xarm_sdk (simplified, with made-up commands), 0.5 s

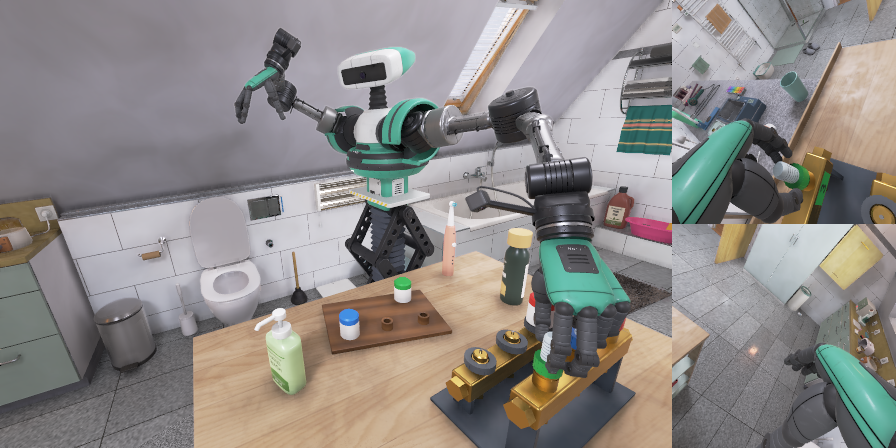R 429 32 1396, 0 0 -100, 100 0 0, 96, tips 15 -12 123, 21 106 124, 4 106 125, -13 107 122, -28 104 102. L 305 807 1094, 1 0 -100, -64 -77 0, 39, tips 16 -20 124, 24 -74 126, 6 -74 125, -10 -41 64, -22 -39 58. Base. Camera 678 972 1393, -41 -85 -34, -89 46 -7
right.set_servo_cartesian([429.3, 32.0, 1395.8, -179.9, 0.1, 90.1])
right.set_gripper_position(850)
right.move_thumb(14.9, -12.0, 123.1)
right.move_index(21.1, 105.6, 124.2)
right.move_middle(3.9, 106.3, 125.3)
right.move_ring(-12.6, 106.7, 121.6)
right.move_little(-28.2, 104.3, 102.2)
left.set_servo_cartesian([304.7, 806.9, 1093.9, -179.8, -0.5, -39.7])
left.set_gripper_position(348)
left.move_thumb(15.7, -19.9, 124.0)
left.move_index(23.8, -74.1, 125.8)
left.move_middle(5.8, -74.3, 124.8)
left.move_ring(-10.2, -40.7, 64.2)
left.move_little(-21.7, -39.1, 57.9)
base.move(0.0, 0.0, 0.0)

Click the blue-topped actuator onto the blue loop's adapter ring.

right.set_servo_cartesian([429.2, 31.6, 1395.8, -179.9, 0.1, 90.1])
left.set_servo_cartesian([327.9, 732.7, 1135.1, -179.8, -0.5, -39.7])
left.set_gripper_position(474)
left.move_thumb(15.4, -12.9, 124.0)
left.move_index(23.8, -81.3, 125.2)
left.move_middle(6.8, -81.3, 124.8)
left.move_ring(-10.2, -40.6, 66.2)
left.move_little(-21.0, -39.1, 58.7)
base.move(0.1, 0.1, 0.0)
